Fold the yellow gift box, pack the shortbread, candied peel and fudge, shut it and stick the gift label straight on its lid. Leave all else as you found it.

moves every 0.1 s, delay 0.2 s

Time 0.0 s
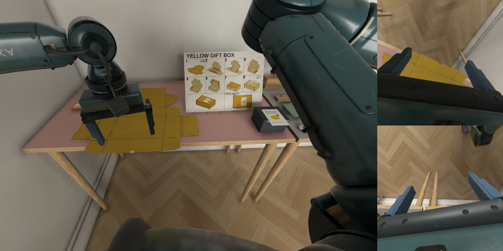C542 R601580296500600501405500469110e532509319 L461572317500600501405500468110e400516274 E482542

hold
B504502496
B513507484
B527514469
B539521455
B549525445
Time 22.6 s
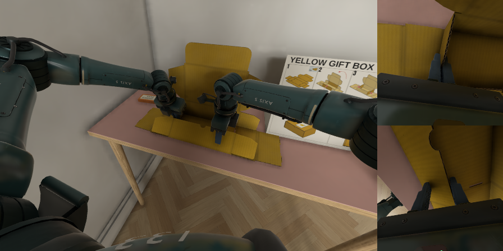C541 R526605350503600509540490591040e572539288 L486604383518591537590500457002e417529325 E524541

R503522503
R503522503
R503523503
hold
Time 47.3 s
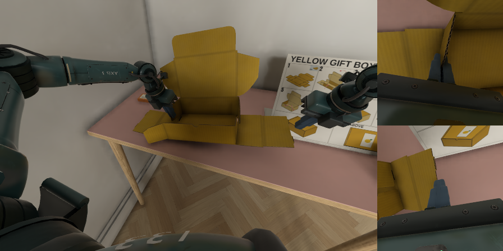C541 R582583341487590542595524479000e619555254 L482600380535592516583478449002e410532321 E524541

R485525507502498505500 L500501499
R479510510502498504500 L501502500
R481503510502500504500 L502504499501500502500
R487506506502502504500 L503506499503500506500
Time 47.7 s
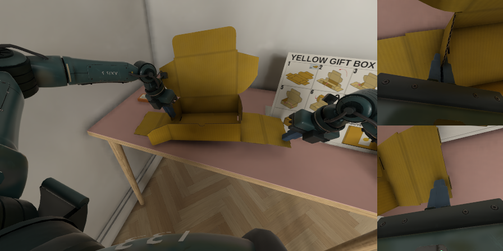C541 R577596343479588543593531482000e618563252 L482600380534592517583478449002e409532321 E524541

R490508505502502504500 L504506498504500507500
R488507505503502504500 L502506499505500508500
R487506506503502505500 L501507500505500508500
R486504506503502505500 L501508499504500508500
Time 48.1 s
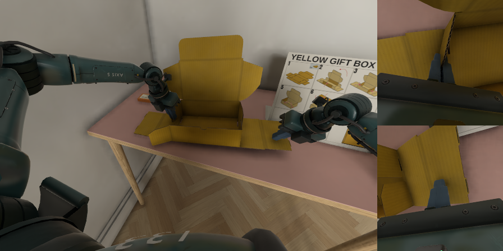C541 R571598346475585546591537481000e616566254 L483603379526595520585488448002e412531323 E524541

R484489508502501504500 L500508499502500506500
R480473510501500502510
R477465510501500500509
R474466509501500500521
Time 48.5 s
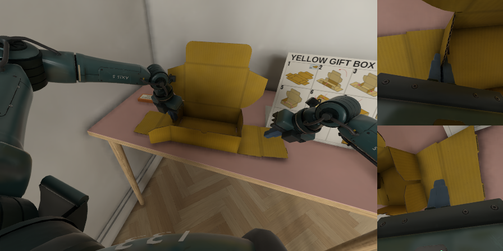C541 R564596349470582549588543481000e614568255 L484603380518595527586498448002e415529324 E524541

R472471508502499500500
R470479508504499501525
R470490508505499501500e491495511 L499508500
R470500508505498502523e490502509 L499509500499500501500
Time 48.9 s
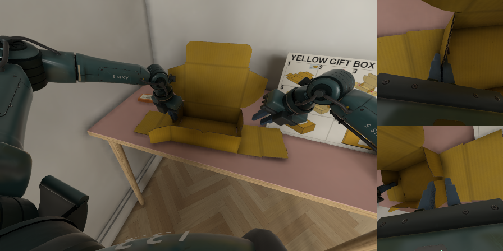C541 R553583352470581551588544483027e609562263 L484603380518595527585498448002e415529324 E524541

R473510508505498501500e489509507 L499509500500500501500
R475518506503499501515e489511506 L499509499500500501500
R478526503500500499500 L498509499500500501500
R482530500498502497500 L498509499500500500500
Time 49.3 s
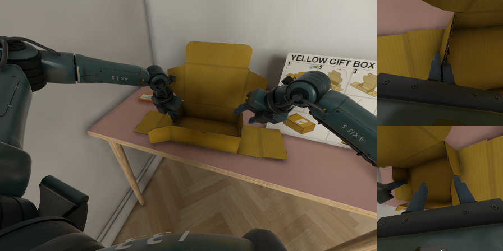C541 R541583354468576556588546488059e605563268 L484603380519594529585499448002e415529324 E524541

R487528499495504493500
R493522499492506489500 L499508500
R497516501491508487500
R500515502491508487495
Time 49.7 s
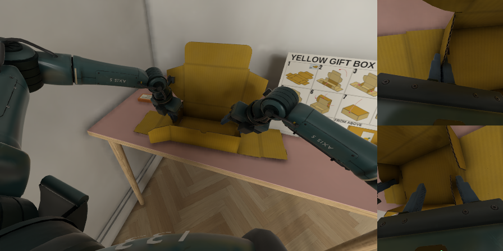C541 R534595354475581553590539482062e599566271 L483604379520593531585499448002e413529323 E524541

R503515504492508486500
R504515504492507486490
R504515504493507485500
R504515503494507486494
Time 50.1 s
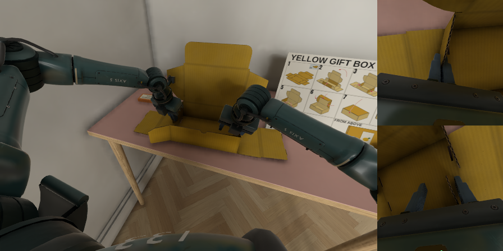C541 R535601355498590544593518468053e590563278 L484604380520593531585499448002e414529323 E524541

R505511501496505491500
R505507499498502497488
R506503498
R507500497500500500485
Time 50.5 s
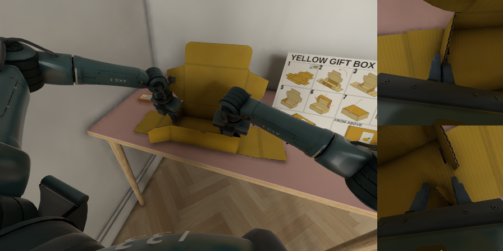C541 R537606356516591537592500460042e581560282 L484604380520593531585499448002e414529323 E524541

R506498498
R505497499500500500490
R503497499500500500488
R501497500500500500492 L499508499498500502500
